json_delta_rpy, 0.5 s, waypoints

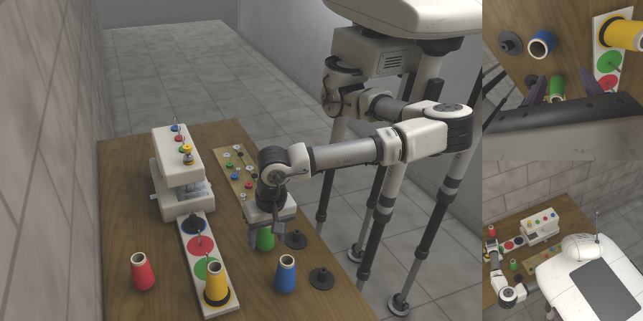R 592 274 131, 1 -4 -100, 100 -1 1, 63. Base. Camera 846 795 775, -28 -76 -58, -94 34 0

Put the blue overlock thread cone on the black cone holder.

{"arm": {"position": {"x": -33.1, "y": 53.8, "z": 2.9}, "rotation": {"roll": 2.5, "pitch": 0.2, "yaw": 0.1}}, "base": {"forward": -0.1, "left": 0.0, "turn_left": 0.0}}
